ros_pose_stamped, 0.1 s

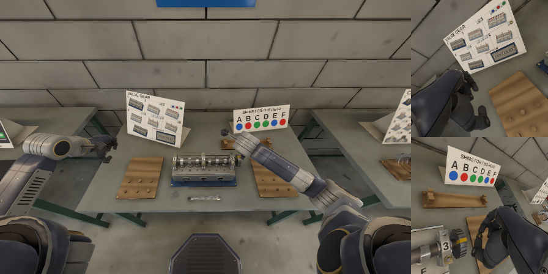R 483 -195 183, 0 0 -100, 75 -66 0, 3, tips 18 33 106, 18 58 108, 7 45 63, -10 43 56, -22 42 51. L 447 403 243, 0 0 -100, -100 -1 0, 20, tips 17 -22 106, 17 -72 108, 6 -43 74, -10 -40 66, -22 -39 60. Base. Head 0 49. Camera 111 1 741, 66 0 -75, 0 -100 0
right_pose: {position: {x: 0.4827, y: -0.1948, z: 0.1830}, orientation: {x: 0.911, y: 0.412, z: -0.001, w: 0.001}}
right_gripper: {position: 0.0034}
right_thumb: {thumb_x: 0.0179, thumb_y: 0.0332, thumb_z: 0.1064}
right_index: {index_x: 0.0183, index_y: 0.0585, index_z: 0.1079}
right_middle: {middle_x: 0.0068, middle_y: 0.0446, middle_z: 0.0627}
right_ring: {ring_x: -0.0101, ring_y: 0.0431, ring_z: 0.0558}
right_little: {little_x: -0.0220, little_y: 0.0420, little_z: 0.0510}
left_pose: {position: {x: 0.4467, y: 0.4025, z: 0.2428}, orientation: {x: -0.711, y: 0.703, z: -0.001, w: 0.001}}
left_gripper: {position: 0.0202}
left_thumb: {thumb_x: 0.0172, thumb_y: -0.0223, thumb_z: 0.1061}
left_index: {index_x: 0.0168, index_y: -0.0718, index_z: 0.1080}
left_middle: {middle_x: 0.0059, middle_y: -0.0432, middle_z: 0.0737}
left_ring: {ring_x: -0.0098, ring_y: -0.0402, ring_z: 0.0661}
left_little: {little_x: -0.0217, little_y: -0.0393, little_z: 0.0595}
base: {forward: 0.0000, left: 0.0000, turn_left: 0.000}
head: {pan: 0.001, tilt: 0.851}

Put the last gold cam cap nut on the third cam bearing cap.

right_pose: {position: {x: 0.4909, y: -0.1760, z: 0.1875}, orientation: {x: 0.923, y: 0.384, z: -0.001, w: 0.001}}
right_gripper: {position: 0.0000}
right_thumb: {thumb_x: 0.0182, thumb_y: 0.0382, thumb_z: 0.1039}
right_index: {index_x: 0.0194, index_y: 0.0526, index_z: 0.1050}
right_middle: {middle_x: 0.0068, middle_y: 0.0446, middle_z: 0.0626}
right_ring: {ring_x: -0.0102, ring_y: 0.0434, ring_z: 0.0556}
right_little: {little_x: -0.0216, little_y: 0.0421, little_z: 0.0512}
left_pose: {position: {x: 0.4472, y: 0.4028, z: 0.2424}, orientation: {x: -0.711, y: 0.703, z: -0.001, w: 0.001}}
left_gripper: {position: 0.0208}
left_thumb: {thumb_x: 0.0171, thumb_y: -0.0223, thumb_z: 0.1061}
left_index: {index_x: 0.0168, index_y: -0.0724, index_z: 0.1080}
left_middle: {middle_x: 0.0057, middle_y: -0.0432, middle_z: 0.0735}
left_ring: {ring_x: -0.0098, ring_y: -0.0400, ring_z: 0.0658}
left_little: {little_x: -0.0215, little_y: -0.0394, little_z: 0.0595}
